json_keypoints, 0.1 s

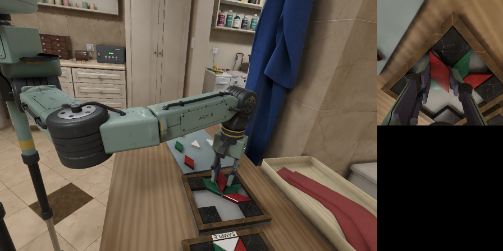R 750 -250 47, 0 0 -100, 67 -74 0, 33. Base. Camera 468 -664 422, 31 86 -40, 95 -30 10
{"arm": {"points": [749.5, -249.5, 167.1, 731.9, -229.9, 47.0, 767.5, -269.5, 47.2]}, "base": [0.0, 0.0, 0.000]}

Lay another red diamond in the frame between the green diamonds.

{"arm": {"points": [750.3, -250.6, 162.1, 735.3, -233.9, 42.0, 765.8, -267.7, 42.2]}}
